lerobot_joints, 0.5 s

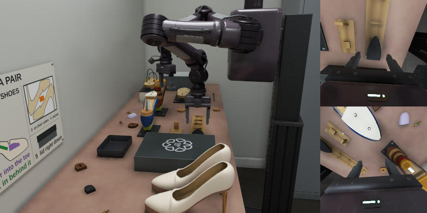R joints 111 33 -115 104 -73 13 -76, 471 -138 187, 0 0 -100, 83 -55 0, 69. L joints 97 16 -119 130 -64 -12 -60, 259 56 81, 0 0 -100, -98 -17 0, 78. Torso joints 763. Base. Camera 31 1198 507, 32 -90 -29, -94 -33 -2
{"right_j1.pos": 110.9, "right_j2.pos": 32.8, "right_j3.pos": -115.1, "right_j4.pos": 104.4, "right_j5.pos": -72.6, "right_j6.pos": 13.4, "right_j7.pos": -76.5, "right_grip.pos": 63, "left_j1.pos": 96.9, "left_j2.pos": 15.8, "left_j3.pos": -119.4, "left_j4.pos": 130.3, "left_j5.pos": -64.5, "left_j6.pos": -12.3, "left_j7.pos": -60.0, "left_grip.pos": 71, "t1.pos": 762.9, "forward.pos": 0.0, "left.pos": 0.0, "turn_left.pos": 0.0}

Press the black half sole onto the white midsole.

{"right_j1.pos": 107.5, "right_j2.pos": 48.8, "right_j3.pos": -117.2, "right_j4.pos": 111.5, "right_j5.pos": -73.1, "right_j6.pos": 5.6, "right_j7.pos": -43.0, "right_grip.pos": 63, "left_j1.pos": 95.9, "left_j2.pos": 14.5, "left_j3.pos": -119.5, "left_j4.pos": 129.5, "left_j5.pos": -64.2, "left_j6.pos": -13.0, "left_j7.pos": -59.5, "left_grip.pos": 71, "t1.pos": 763.0, "forward.pos": 0.1, "left.pos": 0.1, "turn_left.pos": 0.0}
